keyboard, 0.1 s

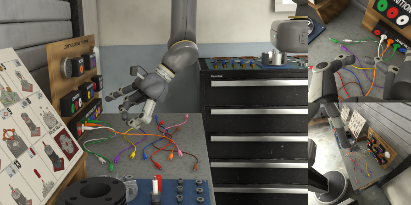R -96 313 1016, -65 75 -14, -40 -18 90, 21, tips 0 -23 158, 30 124 157, 0 21 160, -30 125 157. Base. Camera 411, -1 24 97, 100 3 0

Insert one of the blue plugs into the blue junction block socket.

> d2 s2 i4 q9 j1
